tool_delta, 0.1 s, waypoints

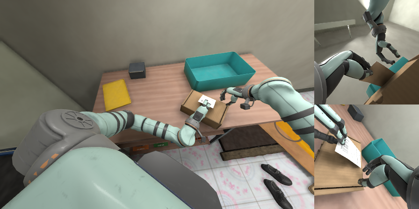R 322 459 319, -1 100 0, -33 0 94, 22, tips 12 22 105, 18 57 105, 3 56 105. L 215 447 296, 53 35 77, -24 93 -26, 0, tips 13 -34 104, 18 -45 104, 4 -44 105. Base. Head 33 50. Camera 1365, -5 82 57, 100 7 0

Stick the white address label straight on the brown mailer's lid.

R530535508500500500499t500500500i500500501m500500500 L501522499500500500500t500497499i500502499m499502499 B500500500 E500500
